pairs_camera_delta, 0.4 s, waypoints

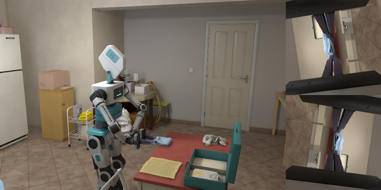R 86 428 2273, 98 4 -18, 0 -98 -21, 4. L 120 408 2364, 87 11 -49, -1 98 21, 6. Base. Camera 895, 0 -98 -21

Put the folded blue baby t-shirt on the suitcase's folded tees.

R: position x=-3 y=+0 z=+1 rotation rx=-0.1 ry=+0.0 rz=-0.1 grip=+36 | L: position x=-3 y=+0 z=+2 rotation rx=+0.0 ry=+0.0 rz=-0.1 grip=-5 | base forward=+0 left=+0 turn_left=+0.0
